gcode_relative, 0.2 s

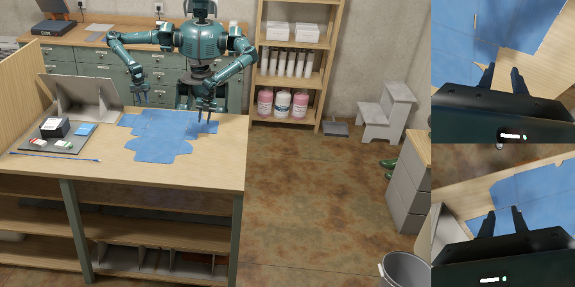R 381 -299 78, 0 14 -99, 1 99 14, 35. L 575 88 95, 8 -13 -99, -6 99 -13, 35. Base. Camera 2370 313 1156, -83 -7 -56, -11 99 3

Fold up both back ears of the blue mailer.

T1 G91 G1 X-2.7 Y-7.0 Z-36.8 A1.0 B0.1 C0.0 S35.4
T2 G91 G1 X5.9 Y-19.0 Z-44.1 A-1.3 B-1.0 C0.4 S35.3
